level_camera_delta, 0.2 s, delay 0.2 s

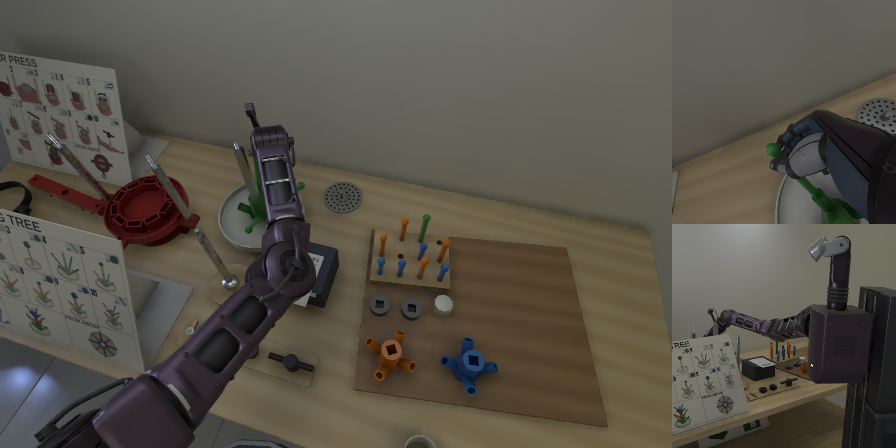R -221 618 632, -76 57 32, 63 52 58, 6, tips 13 30 105, 20 49 105, 5 49 105, -8 36 47, -18 35 43. Base. Camera 747, -4 83 56, 100 5 0

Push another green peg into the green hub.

R500508492500500500494t501512496i498495498m499493497r500499500l501499501
